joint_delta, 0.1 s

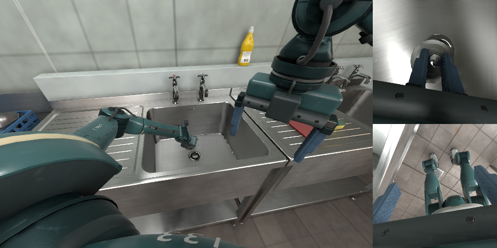R joints 122 10 -91 96 -59 91 -94, 351 37 1181, 0 0 -100, 0 -100 0, 110. L joints 63 47 -100 70 45 -35 66, 593 371 767, 54 11 -84, 22 -97 2, 19. Torso joints 438. Camera 100 50 1378, 64 45 -62, 58 -82 0

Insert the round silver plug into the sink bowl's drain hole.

R500500500501500500500500 L476470499456485524513481
